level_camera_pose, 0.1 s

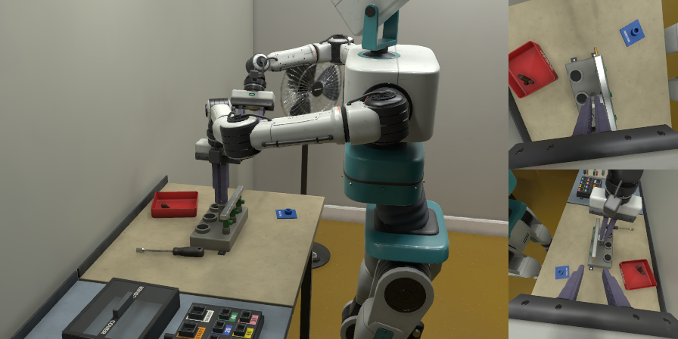R -23 607 1721, -13 82 -56, -98 0 22, 44. L -95 707 1553, 0 100 0, 95 0 -30, 7. Base. Camera 1588, 0 37 93, 100 0 0
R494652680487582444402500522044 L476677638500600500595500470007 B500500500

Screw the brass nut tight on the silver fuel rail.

L476677638500600500594500466000
